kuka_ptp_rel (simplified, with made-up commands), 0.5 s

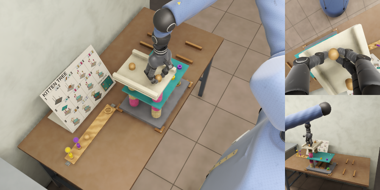R joints 115 44 -119 124 -72 9 98, 631 -231 378, 0 0 -100, 36 93 0, 22, tips 0 -23 176, 15 23 178, -15 21 177. Torso joints 794. Base. Camera 112 474 1501, 37 -42 -83, -76 -65 -1

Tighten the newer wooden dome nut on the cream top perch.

PTP_REL {A1 -1.54, A2 0.39, A3 2.16, A4 0.02, A5 -1.61, A6 -0.19, A7 51.28}
GRIP(7.2)
SET_thumb({thumb_x 0.0, thumb_y -3.1, thumb_z 0.6})
SET_index({index_x 0.0, index_y 3.0, index_z 0.8})
SET_middle({middle_x 0.0, middle_y 2.1, middle_z 0.6})
